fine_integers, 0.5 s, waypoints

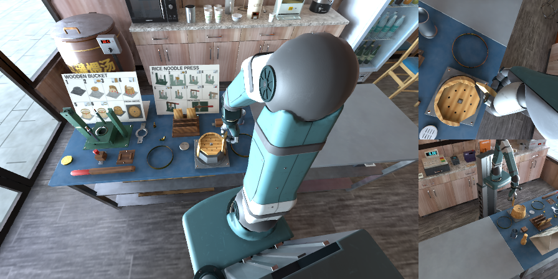R 408 -46 223, 35 49 -80, -46 -65 -60, 4, tips 20 60 114, 23 78 98, 4 80 102. Base. Head -19 56. Camera 7 149 835, 53 -19 -83, -33 -94 0
40806,-4553,22257,-23962,7601,-2568,390,2016,6032,11414,2269,7822,9772,407,8022,10243,0,0,0,-3374,9704

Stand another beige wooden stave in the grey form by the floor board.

39497,-5053,15663,-22557,11699,-3871,0,2095,6891,10852,2262,7589,9793,417,7899,10265,-3,0,-4,-3355,9707
